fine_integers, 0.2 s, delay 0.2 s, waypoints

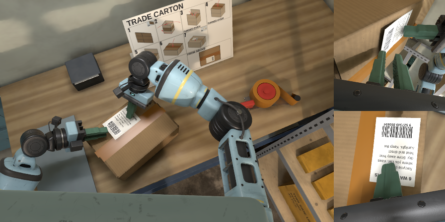R 523 -109 131, -34 45 -83, 79 61 0, 0. L 489 -5 148, -4 -88 -47, 16 -47 87, 14. Base. Camera 201 -132 967, 32 -12 -94, -36 -93 -1
52294,-10938,13106,-11409,-23161,-3500,0,48943,-498,14816,20576,1401,-1451,1400,0,0,0

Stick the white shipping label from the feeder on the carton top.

51306,-8101,13922,-11449,-23197,-3416,0,46753,5664,17300,20561,1496,-1420,5000,-17,51,0
